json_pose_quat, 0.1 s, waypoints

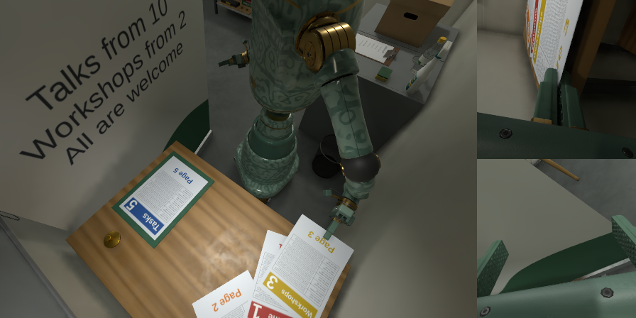R 161 -410 35, 79 -41 -45, -61 -59 -53, 110. L 60 618 27, 79 55 -27, -22 -15 -96, 2. Base. Camera 419 674 861, -15 -48 -87, -96 29 1
{"right": {"position": [0.161, -0.410, 0.035], "rotation": [0.041, -0.722, 0.449, -0.525], "gripper": 0.110}, "left": {"position": [0.060, 0.618, 0.027], "rotation": [0.537, -0.705, 0.369, -0.280], "gripper": 0.002}, "base": [0.000, 0.000, 0.000]}

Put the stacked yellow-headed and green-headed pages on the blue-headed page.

{"right": {"position": [0.161, -0.409, 0.036], "rotation": [0.042, -0.725, 0.446, -0.524]}, "left": {"position": [0.087, 0.602, 0.071], "rotation": [0.540, -0.701, 0.369, -0.286], "gripper": 0.000}, "base": [0.000, 0.000, -0.001]}
